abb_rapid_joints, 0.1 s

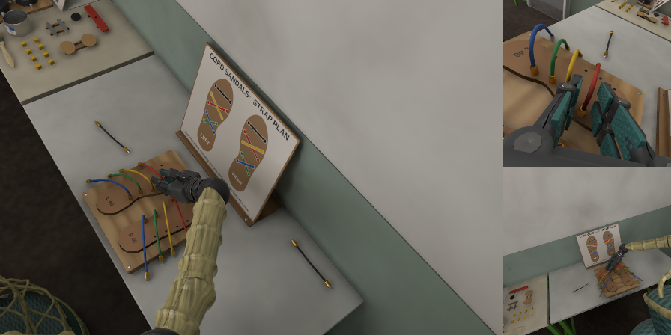R joints 113 40 56 99 -12 -54 -92, 709 -22 72, -29 78 -55, 94 35 0, 25. Torso joints 516. Base. Camera 457 -715 1206, 37 43 -82, 83 -55 8
MoveAbsJ [113.2,39.8,55.8,99.0,-11.5,-53.7,-91.9], vmax, fine, tool0;
g_MoveTo 24.6;
Set_torso [515.7];
Set_base [0.0,0.0,0.0];

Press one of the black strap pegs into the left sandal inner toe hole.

MoveAbsJ [113.2,39.9,55.8,98.9,-11.6,-53.9,-91.9], vmax, fine, tool0;
